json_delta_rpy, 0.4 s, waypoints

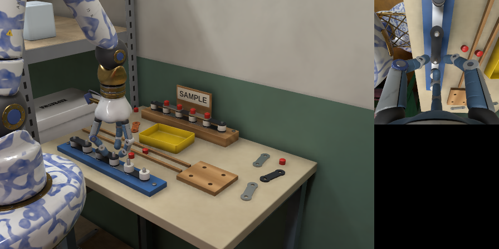R 342 9 63, -1 5 -100, 89 -46 -3, 32, tips 0 -25 147, 21 12 146, -20 12 146. Base. Camera -257 -718 536, 71 58 -40, 63 -77 0

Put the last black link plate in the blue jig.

{"arm": {"position": {"x": 35.4, "y": -50.7, "z": 30.1}, "rotation": {"roll": -0.4, "pitch": 0.3, "yaw": -10.0}, "grip": 0.25, "thumb": {"thumb_x": 0.0, "thumb_y": -1.7, "thumb_z": 0.0}, "index": {"index_x": 2.6, "index_y": 1.7, "index_z": -0.1}, "middle": {"middle_x": -2.1, "middle_y": 0.9, "middle_z": 0.6}}}
